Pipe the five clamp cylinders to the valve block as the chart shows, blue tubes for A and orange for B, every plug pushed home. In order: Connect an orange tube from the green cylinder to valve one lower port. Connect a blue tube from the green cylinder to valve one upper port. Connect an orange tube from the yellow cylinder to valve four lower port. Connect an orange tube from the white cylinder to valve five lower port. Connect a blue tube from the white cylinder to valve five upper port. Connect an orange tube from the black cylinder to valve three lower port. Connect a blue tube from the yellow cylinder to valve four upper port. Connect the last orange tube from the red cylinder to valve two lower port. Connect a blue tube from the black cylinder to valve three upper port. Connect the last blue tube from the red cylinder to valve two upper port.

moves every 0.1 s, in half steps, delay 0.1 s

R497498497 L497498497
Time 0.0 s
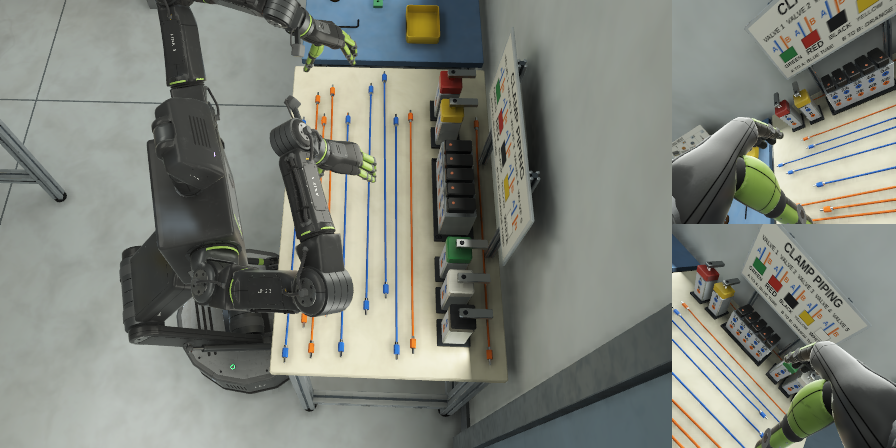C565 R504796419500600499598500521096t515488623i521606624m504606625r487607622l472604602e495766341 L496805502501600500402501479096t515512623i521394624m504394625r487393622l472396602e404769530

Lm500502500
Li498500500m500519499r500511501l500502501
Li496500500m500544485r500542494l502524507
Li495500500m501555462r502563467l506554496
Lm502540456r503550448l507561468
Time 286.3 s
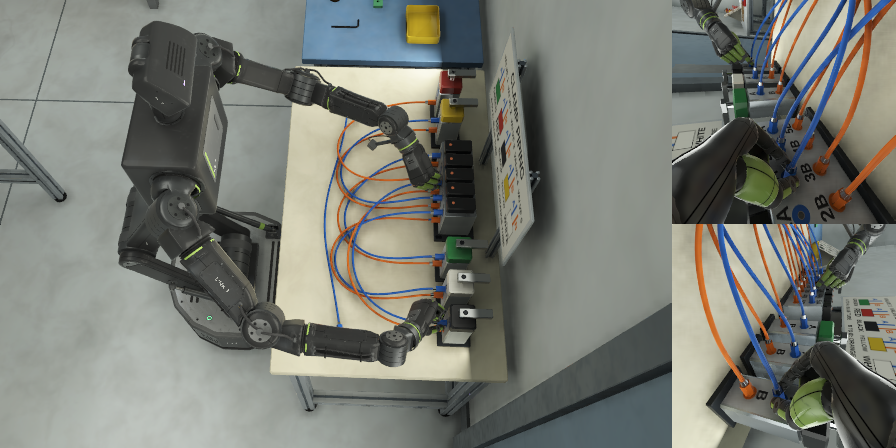C565 R565875356572570499502499600001t516535624i516557625m507545563r490543556l478542551e460834343 L569875454573569497504500600003t516469624i517447625m506455563r489457556l478458551e476852520

R493498501 L494498502
R493496501 L493498501
R493496501 L491498502
Rt502525490i505474488 Lt504472489i505525487
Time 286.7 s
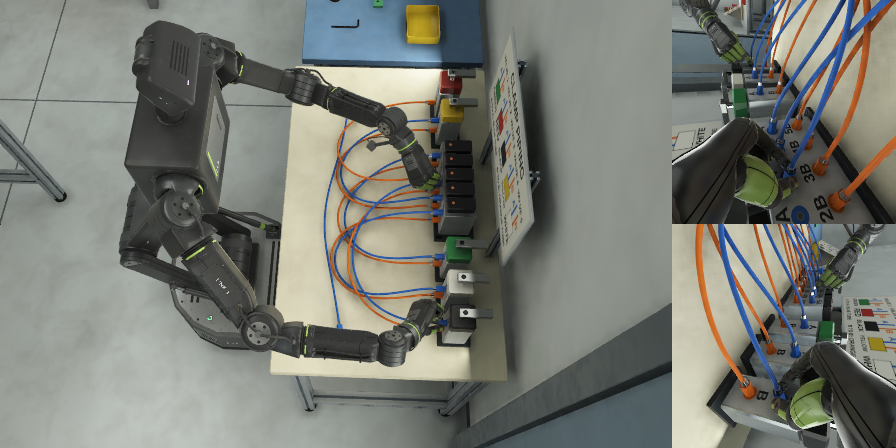C565 R564875356572570499503499600001t515535624i516557625m507545563r490543556l478542551e458835342 L569875454573568498503500600003t515469624i517447625m506455563r489457556l478458551e475853521

Rt501517494i504481492m500501499r500501499l500500499 L493496501t504478492i504520491m500500499
Rt501514495i503484494 Lt504475491i504523489
Rt501516495i502482493 Lt505471489i506526487
Rt502519493i501478491m500499501l501500500 Lt505468487i506529484
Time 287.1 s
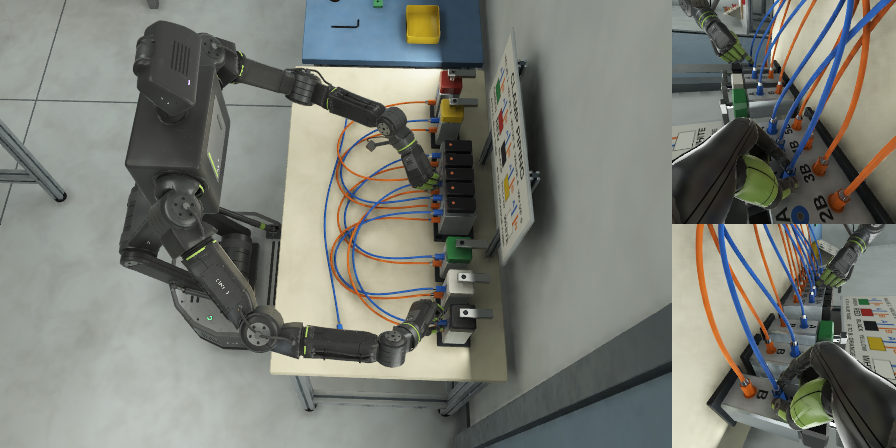C565 R564875356572570499503499600002t514535624i518558626m507546562r490544555l478542550e457835341 L569875454573568498503500600003t515469624i516446625m506455562r489457556l478458551e475853521

R493496504t502511497i501488496 Lt503482494i503517493
R493496504t501501500i502498500m500501500l500500501 L490496501t500499500i500502500
R491496502t501498500i503502500m500501499l499500500 Lt500502500i500498500
R490496503t501497500i502504500 L490498501t500504500i500497500
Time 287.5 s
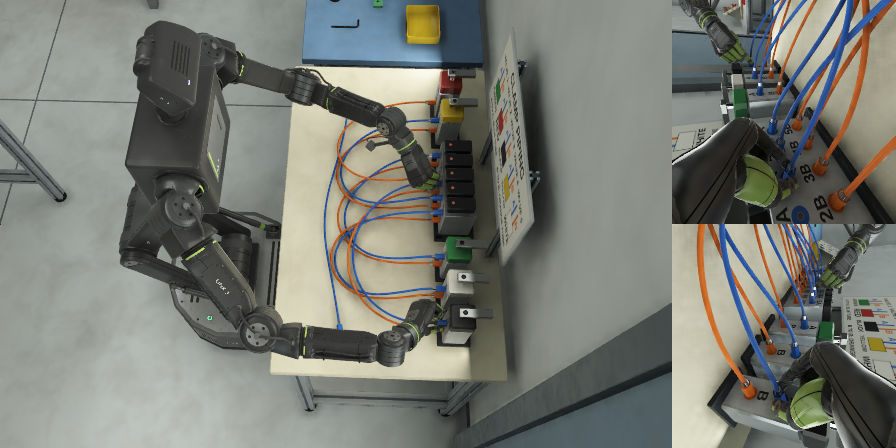C565 R564875356572570499503499600005t513533625i517559626m507546562r490544555l477542551e457835341 L568875454573568498503500600006t514470625i516444626m506455562r489457556l478458551e475853521

R491492502t502493499i501508499m500499502r500499502l500500501 L490494501t501508499i499489499m500500502r500501502l500501501
R494484502t501493500i498508500m500499506r500498505l502497503 L491486502i499487499m500503504r500501504l500501503
R490474503t501496500i498505500m500497508r500496505l502497506 L487476503500498500500t501502500i499491500m500501506l501503504
R475462505500504500500i497501500m500498508r500499505l501499503 L475464508500496500500t500497500i499497500m500501508r500501506l501501504
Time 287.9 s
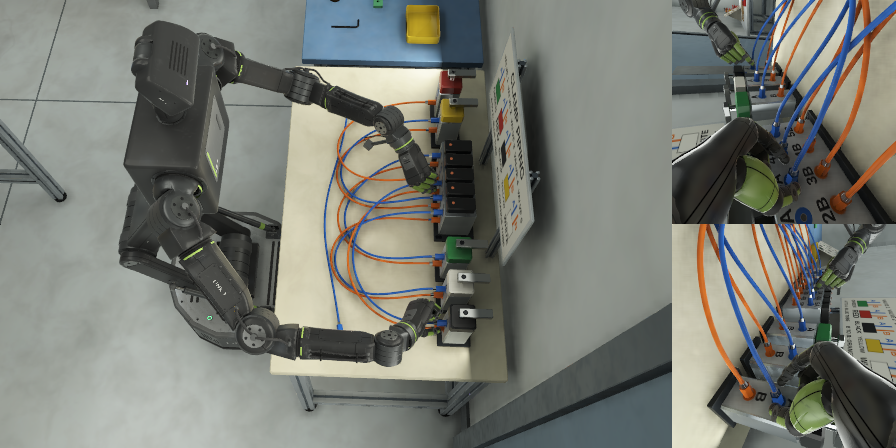C565 R562873356572570499503499600014t515527624i517567626m507545566r490542558l478540553e456835340 L567873454573568498503500600017t515477624i515434625m507457565r490458558l478459553e475854522

R459458504500510500500m499500506r500500504l501499505e454480458 L460460518500490500500i500501500r500500504e484512519
R444462506499516498500m499501504r500500504 L445466534500482500500m500500505r500499503l500500502e470524526
R433474508500524497500m500500502r500500502l501499504 L433474547499474498500r500500502l500500502
R428484511500530497500r500500502 L430484560500468497500m500500502
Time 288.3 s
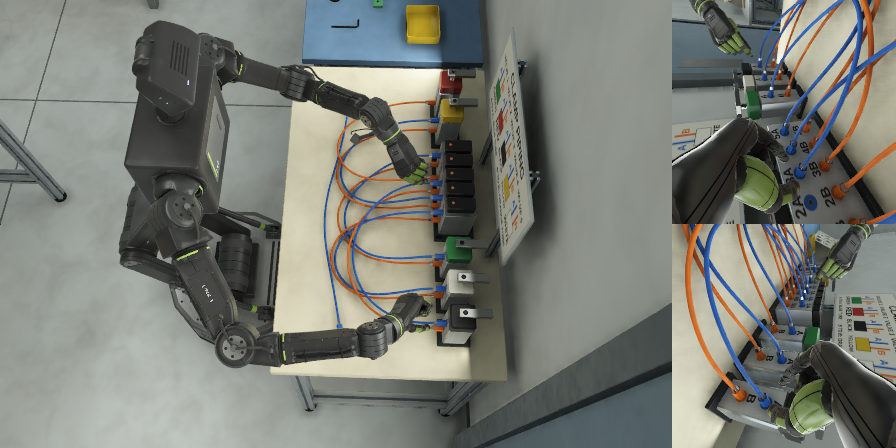C565 R553866356571569491512500599014t515527624i515567626m506544573r490541564l479539558e446831332 L557866459573568505493500600014t515474624i515433625m507457572r490458563l478460556e471856526

R429490513500532497500m500500501r500500502 L432492566502464499500l500500502
R437494512500534497500 L439498568502464499500r500501501
R442502513500534497500r500499501 L446502570500464497500l501500501
R446506514500532497500 L450506571503462497500r500501501
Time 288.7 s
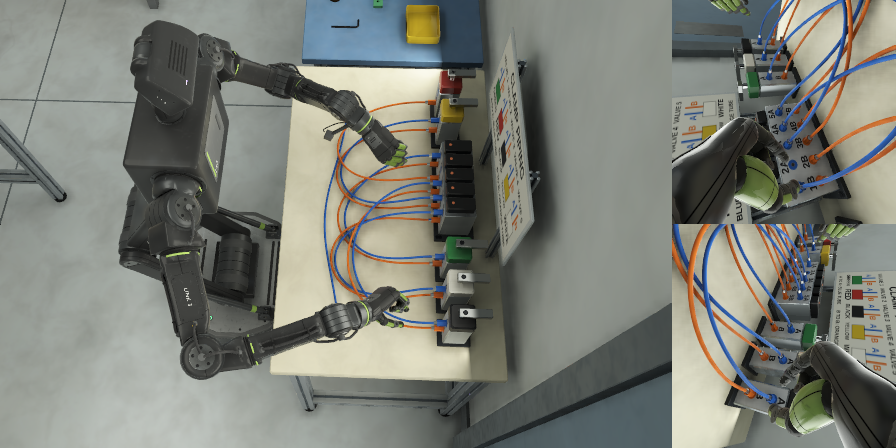C565 R537865357567568470540501592014t515527624i515567626m506543574r490541566l479539560e427821322 L542864476570566526465501594013t515474624i515433625m507457574r490459565l478460559e456865536

R449506512499532498500 L453506572503462497500r500500501l501501501e451526510
R452504509499534498500 L455506573502464499500e450524509
R454504508500536497500 L455506573502464499500e451520510
R454504508500536497500 L455508573503462497500
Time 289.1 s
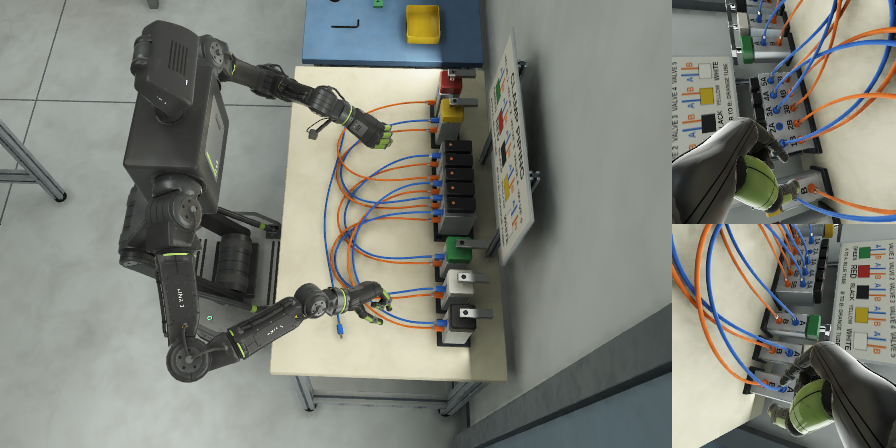C565 R526867358559566454562500579014t515527624i515567626m506543574r490540566l479539560e421822321 L532866492561565545441501581013t515474624i515433625m507457574r490460566l479461560e445870539

R454504508497536497500 L456508572503462497500
R456504506497536497500 L457506573502462499500
R454506505499534498500 L457508573502464499500
R454506505499534498500e505526509 L456508575503464497500
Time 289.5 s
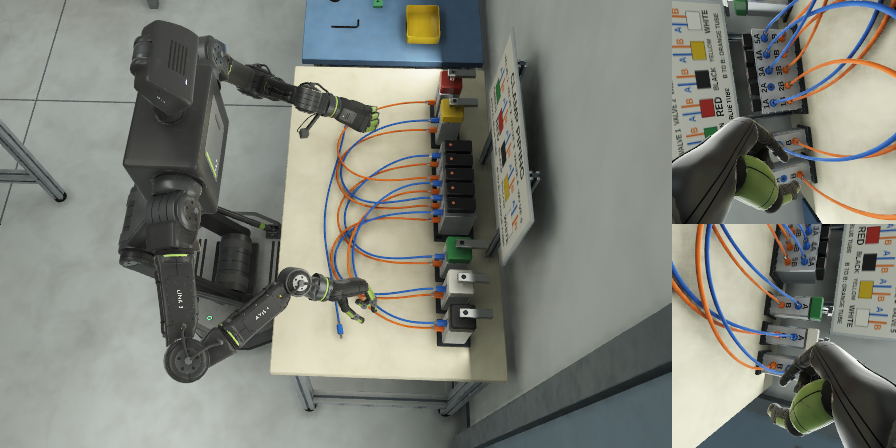C565 R518868359548565441578499562014t515527624i515567626m506543574r490540566l479539560e420825321 L523867507550564559423501564013t515474624i515433625m507457574r490460566l479461560e437872540

R454504508497536497500e510534512 L455508573503462497500
R454504508497536497500 L456506575500462497500
R456510506499534498500 L460512571500464497500
R460520505497534500500 L462522564502466499500
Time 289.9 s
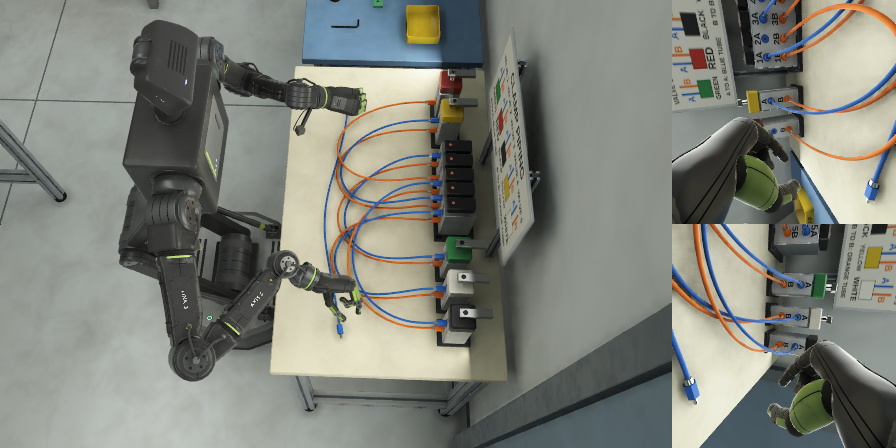C565 R506870359530563429593497537014t515527624i515567626m506543574r490540566l479539560e422834325 L512869525531563571407503538013t515474624i515433625m507457574r490460566l479461560e425873544

R470538505497530500500 L471536549502468499500
R483558504499526498500 L483556530502472499500
R491566502499522498500 L493564514502478499500
R498552501497514500500 L498552504502486499500
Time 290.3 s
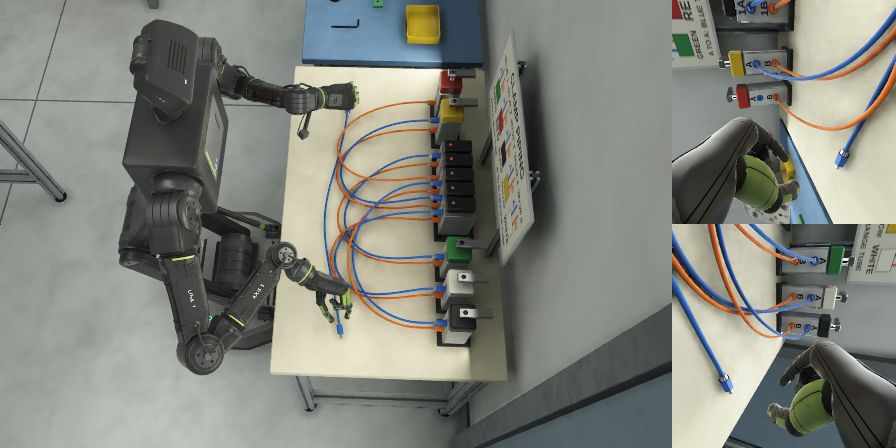C565 R501879360517563424598497519014t515527624i515567626m506543574r490540566l479539560e423843330 L508879532517562576402504519013t515474624i515433625m507457574r490460566l479461560e419875542

R498532501497508500500 L498532501502492499500
R498512501 L499514498
R498502501500500500500
L498498501
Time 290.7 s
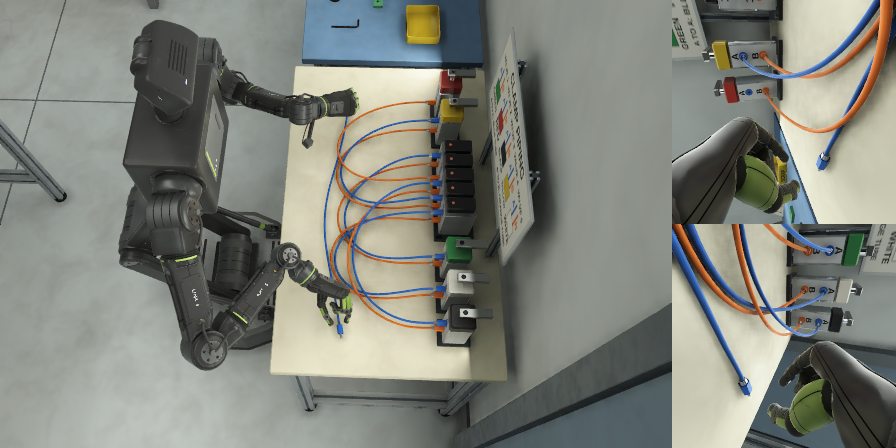C565 R501885360513562422599497514014t515527624i515567626m506543574r490540566l479539560e424850334 L507885532514562578401504514013t515474624i515433625m507457574r490460566l479461560e417876539

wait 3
R500498500
hold
hold
R498510507t500504500i500496500 L499510493t500496500i500504500
R499522514t500505499i500494498r500500499 L498524486t501493499i501507499l500500499
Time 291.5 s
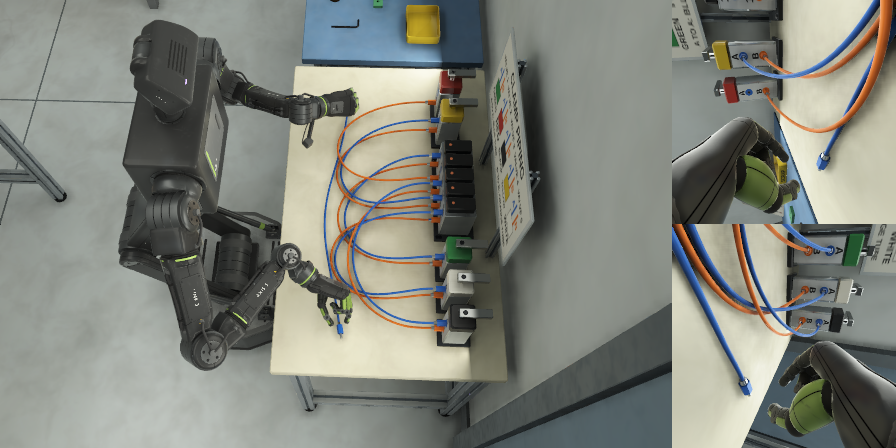C565 R501885360513562422599497514014t515527624i515567626m506543574r490540566l479539560e424849334 L507885532514562578401504514013t515474624i515433625m507457574r490460566l479461560e417876539

R499536517t500503500i500497500r500501500 L498540483500500503500t500497500i500503500l501500500
R499544517t500508498i501491498m500500499r500500499l500501499 L498546483t501490497i501510497m500500499r500500499l500500499
R498542510500498500500t500500501i500501501m500500501r500500501l500501500 L498544489t499502500i499499500m500500501r501500500l500500501
R498532504t501509498i502491497m500500499r500500499l500500499e500506503 L500532497t500492498i501509498m500500499r500500499l500500499
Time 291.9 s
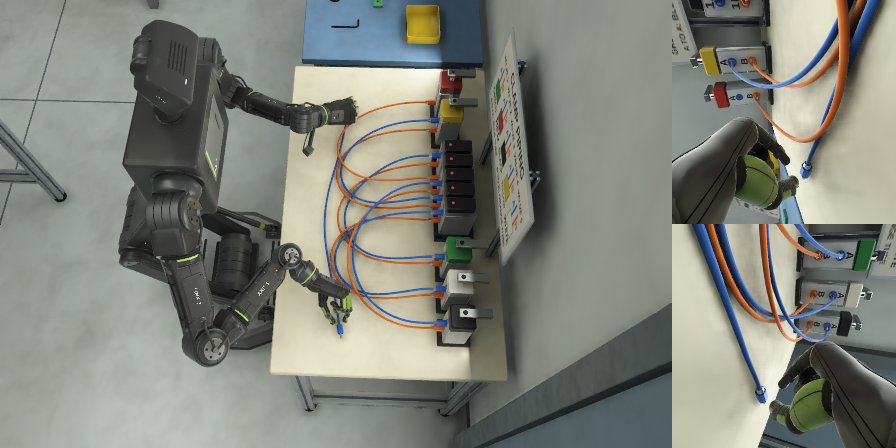C565 R501893363513562422599497514006t515532624i515561625m506543574r490540566l479539560e423854337 L507893529513562578401503514004t516467623i516439625m507457574r490460566l479461559e415878536

R498520501t500496501i499504501m500500501r500500501l500500501 L498522501t499505502i499495502m500499501r500500501l500500501e498498507
R500512500i499504501 L498512501t501495499i501505499m500500499r500500499l500500499
Lt500505502i499493502m499500501r500500501l500500501
R498500501 Lt500504501i499495501
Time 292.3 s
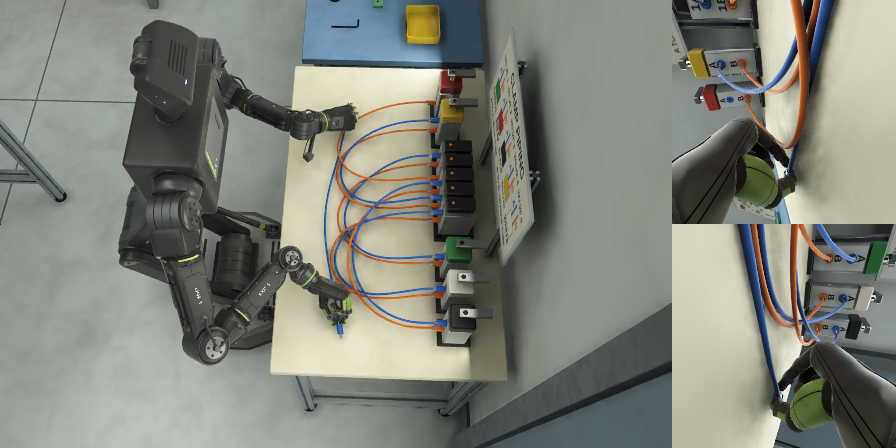C565 R501898363514562422599497515006t514532624i515562625m506543575r490540567l479539560e423855338 L508898528513562578401503514000t515465623i516443624m507457573r490460565l478461559e414878536

Rt501498501r500500499 Lt500506501i499493501m500500501
Rt501498501 Li499497500
Rt501504501i500495500 Lt501496500i501505500
Rt501505500 Li501505500
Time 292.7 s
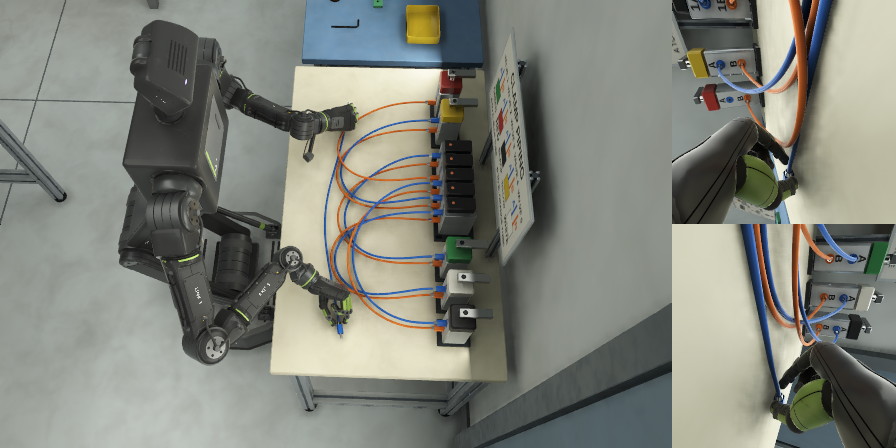C565 R501898363514562422599497515007t514531624i515563625m506544575r490540566l479539560e423855338 L508898528513562578401503514008t514470624i515437625m506457574r490460566l478461560e414878536

R499498498t502506500i501494500 Li501505500
Rt501507500i501494500 Lt500496500i500506500
Rt501506500i501494500 Lt500496500
Rt501504498i501495498m500500499l500500499 Li501506499
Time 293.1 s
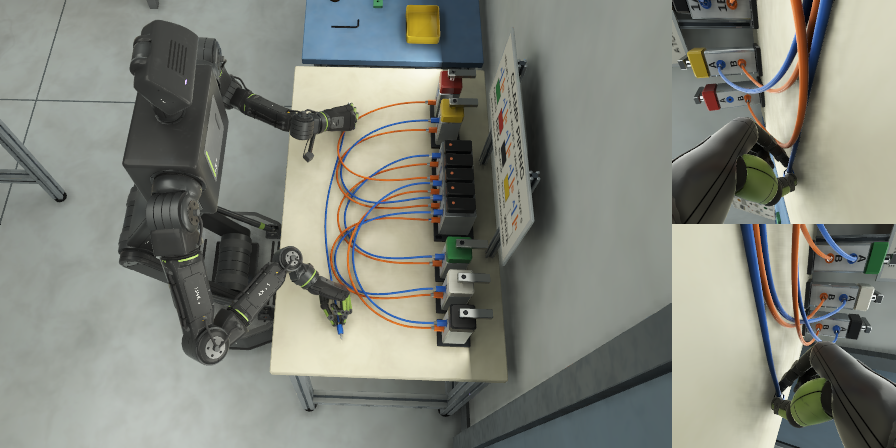C565 R501898363514562422599497515000t514536625i516558626m506543575r490540566l479539560e423855338 L507898528513562578401503514001t515465624i516442626m506457574r490460566l478461560e414878536

Rt502509496i502491496m500500497r500500498l500500498 Lt501497499i501506498l501500499
Rt502518494i503482494r500500497l501500497 Lt501491497i502511496m500500498r500500498l501500498
Rt502517495i503483495m500500497r500500497 Lt501490497i502512496m500500497r500500497l501500497
Rt502517495i503482494m500500497r500500497l501501497 Lt501493498i501508498m500500497r500500497
